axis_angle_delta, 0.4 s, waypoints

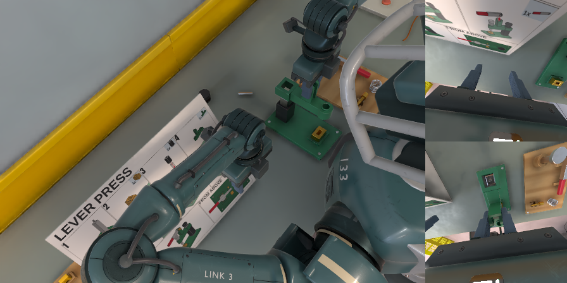R 299 -127 186, 0 0 -100, 0 -100 0, 24. L 291 115 120, -1 0 -100, -1 -100 0, 60. Base. Camera 73 342 852, 41 -29 -87, -74 -66 -13

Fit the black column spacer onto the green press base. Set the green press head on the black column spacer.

right position: -0.1 0.0 -2.6; rotation: 0.65 -0.74 0.14 0.3; gripper: 0.0
left position: 0.0 0.0 0.0; rotation: -0.86 -0.42 0.29 0.1
base: 0.0 0.0 0.0
